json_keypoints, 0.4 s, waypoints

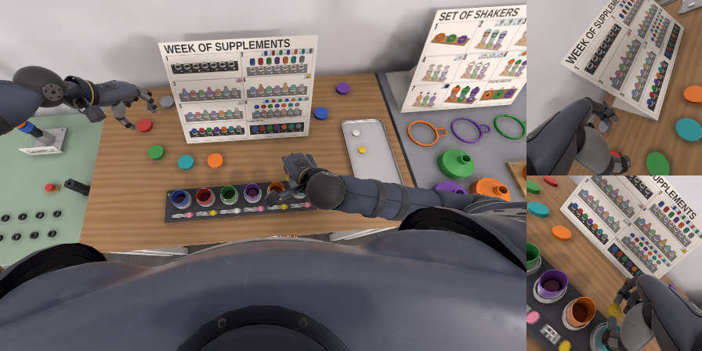R 321 -103 75, 0 0 -100, 98 17 0, 11, tips 18 28 106, 18 64 108, 7 44 66, -10 42 59, -21 40 53. L 520 300 152, 0 0 -100, -77 64 0, 58, tips 15 -10 124, 24 -83 126, 6 -83 125, -10 -40 66, -21 -39 60. Base. Head -6 69. Camera 106 -5 674, 36 -4 -93, -10 -100 0
{"right": {"points": [320.4, -103.3, 195.2, 305.8, -106.1, 75.2, 335.9, -100.8, 75.3], "thumb": [17.5, 28.2, 106.2], "index": [17.9, 63.7, 107.8], "middle": [6.5, 43.8, 65.9], "ring": [-10.3, 41.6, 58.6], "little": [-21.2, 40.5, 53.3]}, "left": {"points": [520.2, 300.5, 272.4, 490.1, 325.4, 152.5, 549.8, 275.2, 152.4], "thumb": [14.8, -10.1, 124.5], "index": [23.8, -83.3, 125.6], "middle": [6.1, -83.0, 125.4], "ring": [-10.2, -40.2, 65.9], "little": [-21.5, -39.5, 59.7]}, "base": [0.0, 0.0, 0.000], "head": [-0.099, 1.200]}

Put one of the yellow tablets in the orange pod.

{"right": {"points": [303.3, -65.8, 170.9, 289.4, -68.4, 50.9, 317.3, -63.5, 50.9], "thumb": [17.4, 28.5, 105.4], "index": [18.0, 60.8, 106.8], "middle": [6.5, 43.8, 67.9], "ring": [-10.3, 41.6, 59.4], "little": [-21.2, 40.4, 54.3]}, "left": {"points": [520.3, 300.7, 272.5, 490.2, 325.6, 152.6, 549.9, 275.4, 152.5], "thumb": [15.0, -9.7, 124.4], "index": [23.8, -83.5, 125.6], "middle": [6.0, -83.2, 125.4], "ring": [-10.3, -40.1, 65.8], "little": [-20.9, -39.5, 59.0]}, "head": [-0.098, 1.199]}
